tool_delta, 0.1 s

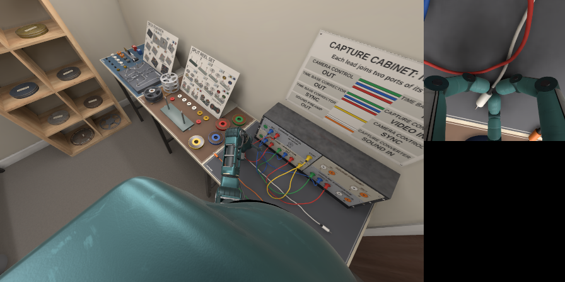R 155 756 411, 0 100 0, -85 0 -53, 13, tips 0 -17 136, 10 6 136, -13 8 136. Base. Camera 1614, 0 84 55, 100 0 0

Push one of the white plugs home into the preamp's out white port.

R500500500500500500499t500500500i496498500m499500500
